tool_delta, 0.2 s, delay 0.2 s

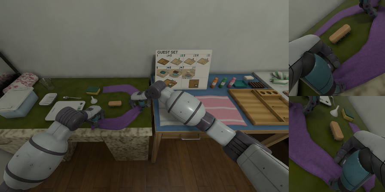R -50 639 506, -5 100 2, -86 -5 51, 42, tips 22 27 153, 30 90 154, 6 90 154. L -287 637 396, 0 100 4, -7 4 -100, 39, tips 22 -29 153, 30 -88 155, 5 -89 155. Base. Head 0 46. Camera 1394, 0 72 70, 100 0 0

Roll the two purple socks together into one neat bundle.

R500499514500500500498t500502500i500499500m500498500 L502501514500500500499t500498499i500502499m500501500
